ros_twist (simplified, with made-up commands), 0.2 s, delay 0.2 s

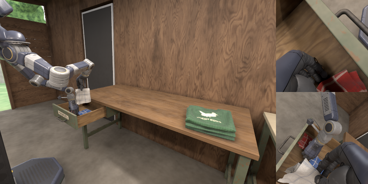R 435 -207 972, 0 1 -100, 0 100 1, 0, tips 16 41 123, 21 57 125, 4 56 125, -12 53 122, -27 54 109. L 435 37 676, 0 43 -91, -1 91 43, 25, tips 15 -27 124, 21 -67 125, 4 -67 125, -13 -67 121, -27 -69 109. Base. Camera -85 -1232 1243, 75 60 -26, 63 -78 2

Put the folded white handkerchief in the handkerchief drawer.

right_twist: {linear: {x: 0.000, y: 0.000, z: 0.000}, angular: {x: 0.00, y: 0.00, z: 0.00}}
right_gripper: {position: 0.000}
right_thumb: {thumb_x: 0.000, thumb_y: 0.000, thumb_z: 0.000}
right_index: {index_x: 0.000, index_y: 0.000, index_z: 0.000}
right_middle: {middle_x: 0.000, middle_y: 0.000, middle_z: 0.000}
right_ring: {ring_x: 0.000, ring_y: 0.000, ring_z: 0.000}
right_little: {little_x: 0.000, little_y: 0.000, little_z: 0.000}
left_twist: {linear: {x: 0.000, y: -0.013, z: 0.005}, angular: {x: 0.00, y: 0.00, z: 0.00}}
left_gripper: {position: 0.038}
left_thumb: {thumb_x: 0.000, thumb_y: 0.012, thumb_z: 0.000}
left_index: {index_x: 0.000, index_y: -0.013, index_z: 0.000}
left_middle: {middle_x: 0.000, middle_y: -0.013, middle_z: 0.000}
left_ring: {ring_x: 0.000, ring_y: -0.014, ring_z: 0.000}
left_little: {little_x: 0.000, little_y: -0.013, little_z: 0.000}
cmd_vel: {linear: {x: 0.000, y: 0.000}, angular: {z: 0.00}}
